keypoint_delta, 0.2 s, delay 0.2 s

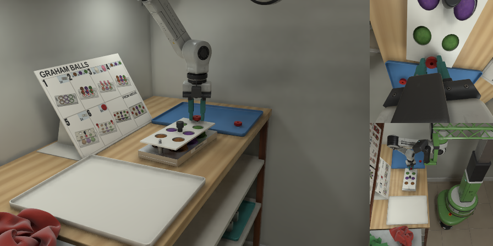R 39 373 1169, 0 100 0, -99 0 10, 29. Base. Camera 448, 0 32 95, 100 1 0

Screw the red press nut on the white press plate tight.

R500499499499501550502501454 B500500500
